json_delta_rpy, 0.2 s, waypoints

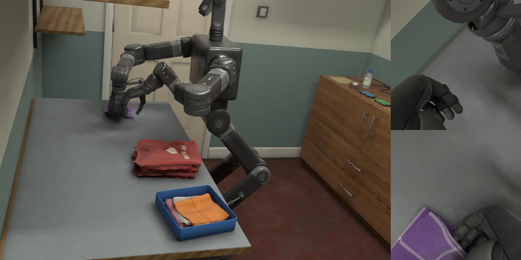R 423 -42 37, 0 -79 -62, 0 62 -79, 21, tips 16 29 124, 20 65 124, 4 63 125, -12 61 122, -27 65 110. L 387 168 118, 7 -2 -100, -98 17 -7, 31, tips 15 -24 124, 21 -69 125, 4 -69 125, -13 -70 122, -28 -72 109. Base. Camera 593 1815 784, -26 -88 -40, -96 23 13

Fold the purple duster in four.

{"right": {"position": {"x": -0.8, "y": 11.6, "z": -0.1}, "grip": 0.22, "thumb": {"thumb_x": -0.4, "thumb_y": -0.1, "thumb_z": 0.4}, "index": {"index_x": 0.2, "index_y": -0.3, "index_z": 0.7}, "middle": {"middle_x": 0.0, "middle_y": 1.0, "middle_z": 0.1}, "ring": {"ring_x": -0.1, "ring_y": 4.4, "ring_z": 0.0}, "little": {"little_x": 0.0, "little_y": 2.0, "little_z": 0.0}}, "left": {"position": {"x": 0.1, "y": 0.1, "z": -0.5}, "rotation": {"roll": 0.1, "pitch": 0.0, "yaw": 0.0}, "thumb": {"thumb_x": 0.3, "thumb_y": -0.6, "thumb_z": 0.0}, "index": {"index_x": 0.0, "index_y": 0.2, "index_z": -0.2}, "middle": {"middle_x": 0.0, "middle_y": -0.1, "middle_z": 0.0}, "ring": {"ring_x": 0.0, "ring_y": -0.1, "ring_z": 0.0}, "little": {"little_x": 0.1, "little_y": 0.3, "little_z": 0.0}}, "base": {"forward": 0.0, "left": -0.1, "turn_left": 0.0}}
